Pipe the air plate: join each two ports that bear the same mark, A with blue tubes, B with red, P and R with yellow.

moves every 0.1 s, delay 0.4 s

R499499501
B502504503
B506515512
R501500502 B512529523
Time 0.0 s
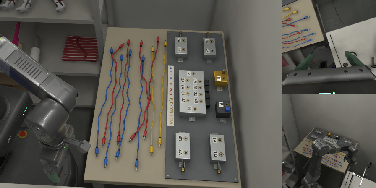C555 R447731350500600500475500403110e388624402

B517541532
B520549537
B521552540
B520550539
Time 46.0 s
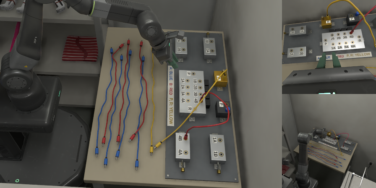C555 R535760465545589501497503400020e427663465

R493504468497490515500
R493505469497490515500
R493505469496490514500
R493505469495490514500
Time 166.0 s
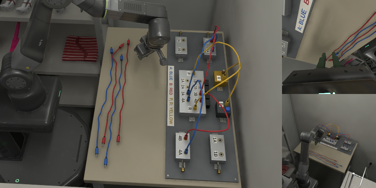C555 R503767484476590535417500444021e435668465

R485503523509516502500
R485504524509517501500
R485505524508517501500
R485508524507516501500
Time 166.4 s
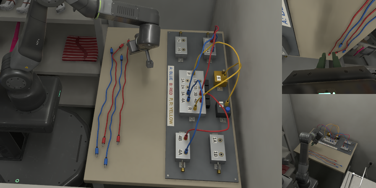C555 R496768494481583552406500466021e431665465

R486513521506514500500
R491515513504509500500
R496515505502504500500
R499509501
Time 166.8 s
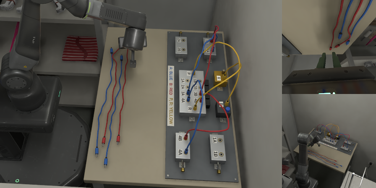C555 R490771505494575566400500491021e425662465

hold
hold
hold
R499500500
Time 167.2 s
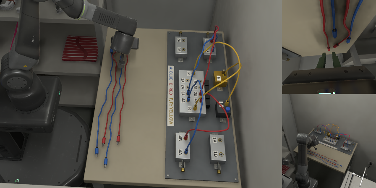C555 R486777511504571570400500506021e425662466

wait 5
R500500499
hold
hold
hold
R500504510500499500500
R501509520
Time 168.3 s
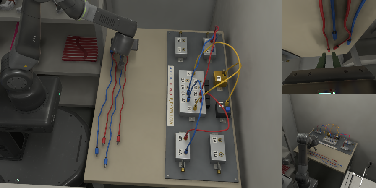C555 R486778511504571571400500506021e425663466

R501513521
R500514515
R500512508
R499509504
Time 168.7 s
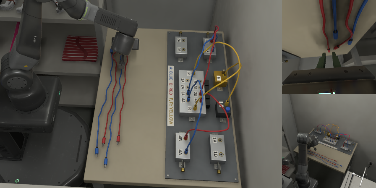C555 R487780514503571571400500505021e426663467

hold
R498504501500500500480
hold
hold
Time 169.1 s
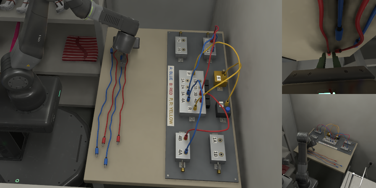C555 R487785520504571571400500505020e431666471

hold
hold
hold
hold
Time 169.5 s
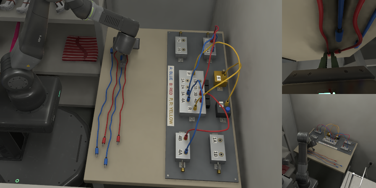C555 R487785520503570571400499505010e432666471

hold
hold
R499495501499499500500
R499487501497498500500
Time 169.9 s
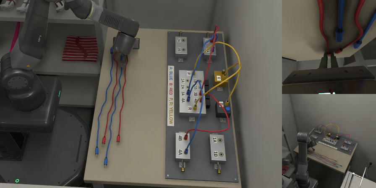C555 R487785520504570571400500506010e432666471

R500478500493494500500
R501474499488491500500
R504476498486489499500
R506479498486488499500
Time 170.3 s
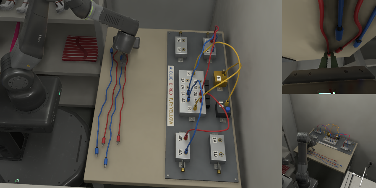C555 R487784520503571570400500504010e431666471

R510481497486488498500
R513483496485489497500
R515486496486489497500
R517489496486488497500
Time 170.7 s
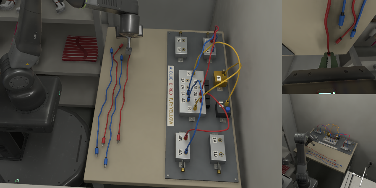C555 R488774520494582556400500490009e424663473

R519491495486488496500
R520493494487489495500
R520495494487489494500
R519496494487488493500
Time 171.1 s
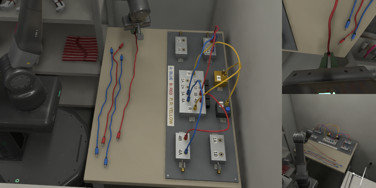C555 R495767518490593535404500473009e423663477

R519496495487488493500
R520495494487489492500
R520495494488489492500
R520495494488488491500
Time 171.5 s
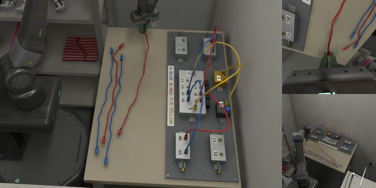C555 R504764516493599514410500456009e428666482

R520496494489488491500
R519496494489489490500
R520496493489489490500
R520496494490488489500
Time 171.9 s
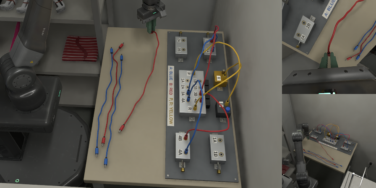C555 R513763514504600494419500441009e430669487

R520496494491488489500
R520496493491488488500
R520497493491488488500
R521498492492489488500
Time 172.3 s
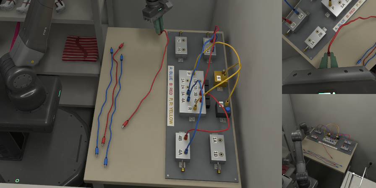C555 R523761511521596480431499427009e432671490

R523499490493489487500
R525503489493489486500
R525512489493491487500
R523520489495493489500
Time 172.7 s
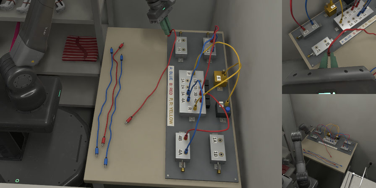C555 R532760509541587473446499416009e432672491

R516520492497495493500
R508515495499498497500
R502507497
hold
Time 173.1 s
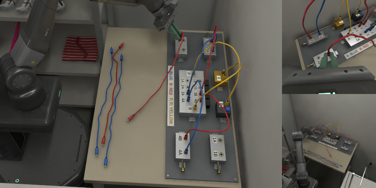C555 R544764505561574471458499409009e435673490

R499499499
hold
hold
hold
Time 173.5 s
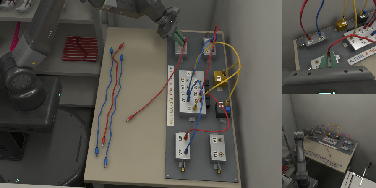C555 R547770503565571472461499408009e440677490

hold
R499502499
R500506499499500500500
R500506499
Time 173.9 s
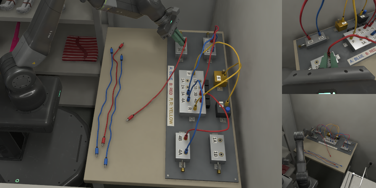C555 R547770503565571472461500408009e440677490

R499504499
R498504499
R499506499
hold
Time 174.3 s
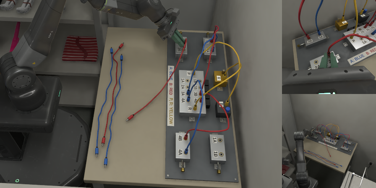C555 R547772503565571472461499408009e441677490

hold
hold
R499508500501500502500
R499514500501500503500
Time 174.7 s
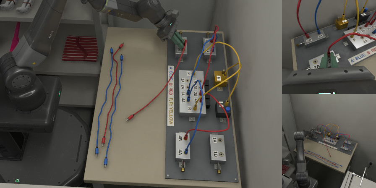C555 R547773503565570471461499408009e442678491

R499516500501500503500
R498517499502500504500
R498518500
R498521500502500505500
hold
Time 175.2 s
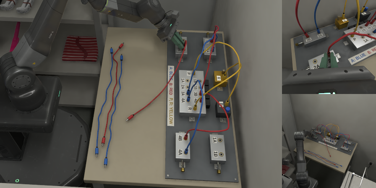C555 R547775503565571471461498408009e443679491

hold
R499510499500499504500
R500500499500499502500
R500498499500499501500
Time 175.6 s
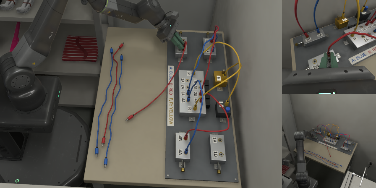C555 R547775503565570472460499408009e443679491

hold
R500498500500500500500
hold
hold
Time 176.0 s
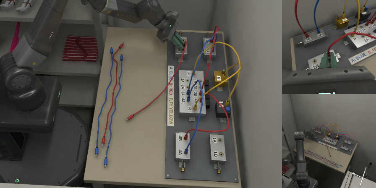C555 R547775503565571472461499408009e443679491

R499499500
R499501500500500499511
hold
hold
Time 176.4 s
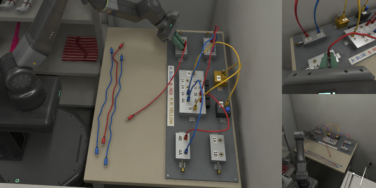C555 R547775503564571472461499408009e443679491

hold
hold
hold
R498498499
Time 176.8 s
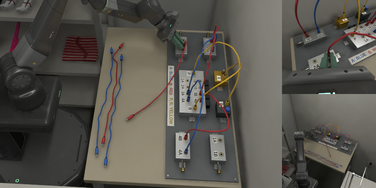C555 R547775503565571471461499408009e443679491

R495493500500500501500
R490485503501499502500
R482475507502497505500
R474470510503495509500
R469474509504492512500
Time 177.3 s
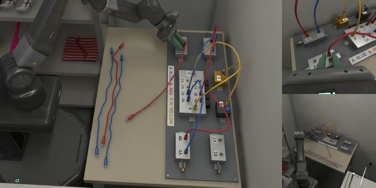C555 R547775503565571472461499408020e443679491

R468482504505491514500
R472490491505490515500
R477497479504490515500
R482501471503490515500
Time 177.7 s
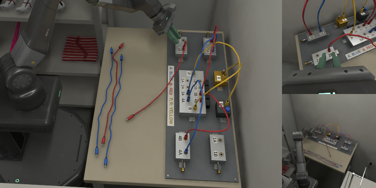C555 R540766506560576476465498406020e434672489

R485502469502490515500
R486503469502489515500
R487503469502489515500
R488503469500489515500
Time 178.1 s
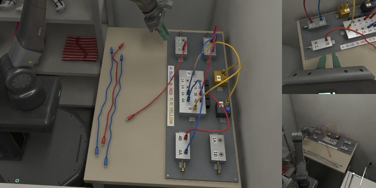C555 R528761503545589490480499402020e425666482

R488504469499490515500
R487504469499490515500
R487503468499489515500
R488503469498489515500
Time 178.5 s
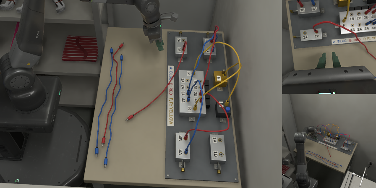C555 R522763489524597499497500400020e426664475

R488504469497490514500
R487504469497490514500
R488503469496490514500
R488504469495490514500
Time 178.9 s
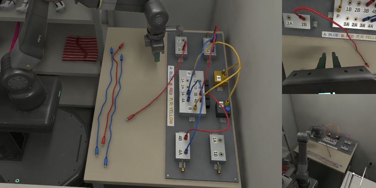C555 R517764476502600500513500401020e432666470

R488504469495489514500
R487503469495489514500
R487503469494490513500
R487504469493490513500
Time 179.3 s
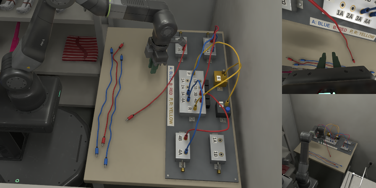C555 R512766462480598494529500404020e439670467

R488504469492489513500
R488504469492489513500
R488506470492489512500
R488511471492490511500
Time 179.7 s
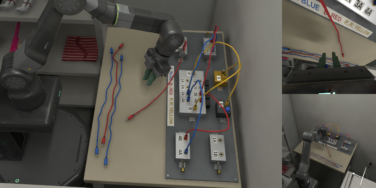C555 R507768448463591482544500410020e446675465

R489514473492491510500
R493516483495494506500
R497515494
R498508499499500500500
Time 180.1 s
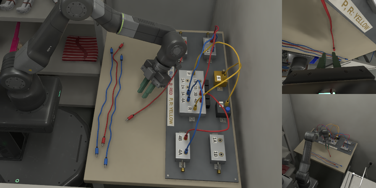C555 R502770434450579464559500419020e451679463

R499502500
hold
hold
hold
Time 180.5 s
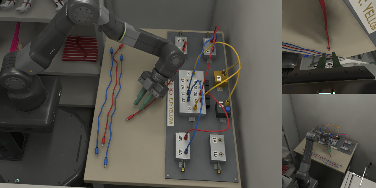C555 R499777427446571454566501424020e456683463

R491504493
R483509487500499500500
R483512487
R487514490
R492513493
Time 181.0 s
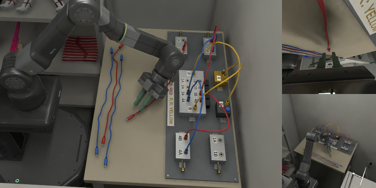C555 R499778427446571454565500424020e456683463

R496509497
R498504499
hold
hold
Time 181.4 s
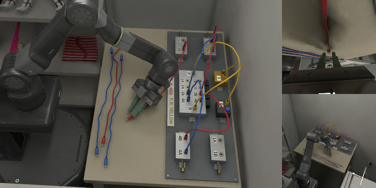C555 R492783421447571453566500425020e455682460

R499499500500500500480
hold
hold
hold
hold
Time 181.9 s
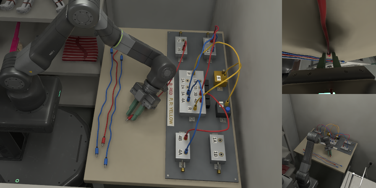C555 R491786421447571453566500425020e456683460

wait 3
R500492500500501499500
R500484500501502498500
R500476501504506495500
R500472503507510491500
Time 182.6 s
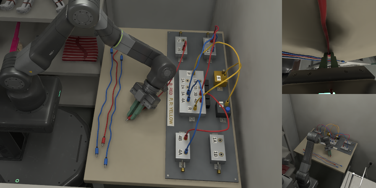C555 R491786421447571453566500425010e456683460

R503472506508512489500
R507475509508512489500
R511480513507513489500
R513484517506513488500
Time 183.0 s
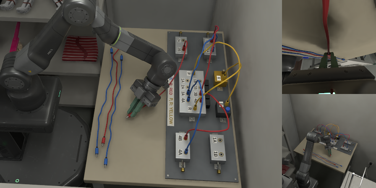C555 R492780421447574458563500422010e452679459

R514489520506513487500
R515492520505513487500
R516495520504512487500
R516496521504512486500
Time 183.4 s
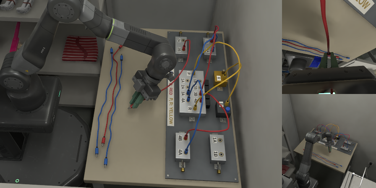C555 R495769425455586476547500412010e443673456

R516497521504513486500
R516497521503513486500
R516496521502513486500
R515496521501512486500
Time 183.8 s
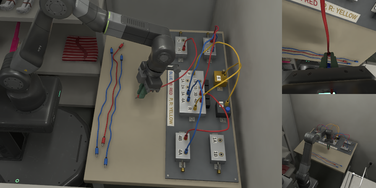C555 R502765434470595491529500404010e439669456

R515497521500512486500
R516497521500513486500
R516496521499513486500
R516496521499512486500
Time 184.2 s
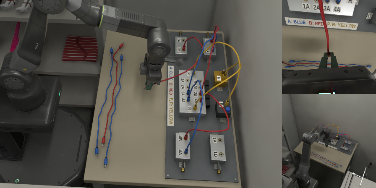C555 R510764443490599499509500400010e433666458

R516497521498512486500
R517496520497512486500
R518496519496512486500
R519497517496513486500
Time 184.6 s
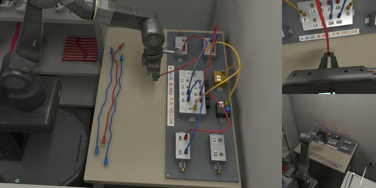C555 R517763452510599498489499401010e428664461

R522498514495513486500
R525498510494512487500
R532498503494512487500
R538499493494511486500
